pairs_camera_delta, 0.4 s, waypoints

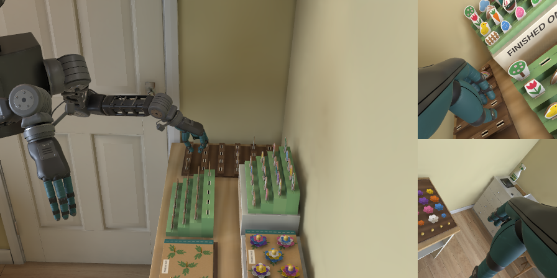R -326 129 1092, -1 85 53, 48 47 -74, 96, tips 15 -12 123, 21 106 124, 4 106 125, -13 107 122. L -49 37 1845, 11 79 61, -99 7 9, 15, tips 15 -31 125, 24 -62 126, 6 -62 125, -10 -40 66. Base. Camera 1151, 1 -85 -53

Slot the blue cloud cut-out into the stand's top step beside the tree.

R: position x=+0 y=+0 z=+0 rotation rx=-0.1 ry=+0.0 rz=+0.0 | L: position x=-36 y=+10 z=+70 rotation rx=-5.6 ry=+1.3 rz=+0.4 grip=+1 thumb thumb_x=+0 thumb_y=+0 thumb_z=+0 index index_x=+0 index_y=+0 index_z=+0 middle middle_x=+0 middle_y=-1 middle_z=+1 ring ring_x=+0 ring_y=+0 ring_z=+0 | base forward=+0 left=+0 turn_left=+0.0
